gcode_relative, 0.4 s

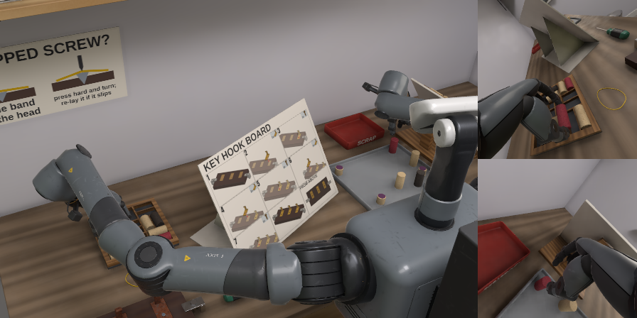R 634 -455 855, -1 0 -100, 27 -96 0, 19, tips 17 22 123, 26 72 125, 6 44 75, -13 40 66. L 584 474 837, 0 -1 -100, -20 98 -1, 29, tips 16 -14 124, 26 -74 125, 6 -45 64, -13 -42 57. Base. Camera -441 627 1793, 72 -35 -60, -43 -90 1

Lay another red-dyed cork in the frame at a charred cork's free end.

T1 G91 G1 X0.3 Y-0.5 Z-1.7 A-0.2 B-0.2 C-0.1 S19.7
T2 G91 G1 X-0.5 Y0.6 Z-1.9 A0.0 B0.0 C0.0 S13.8
